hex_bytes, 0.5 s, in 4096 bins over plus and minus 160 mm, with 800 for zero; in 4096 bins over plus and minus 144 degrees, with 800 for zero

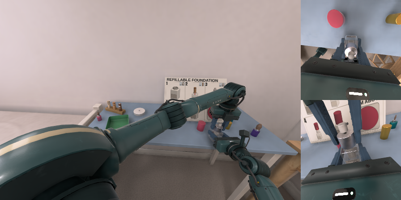R 355 413 407, -3 21 98, 100 0 3, 44. L 354 371 401, 0 100 2, 98 0 -18, 41. Base. Head 44 27. Camera 1212, 0 46 89, 100 0 0

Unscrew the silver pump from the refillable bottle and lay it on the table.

800800800800800800D038048027FB801801B79A18800800800800800
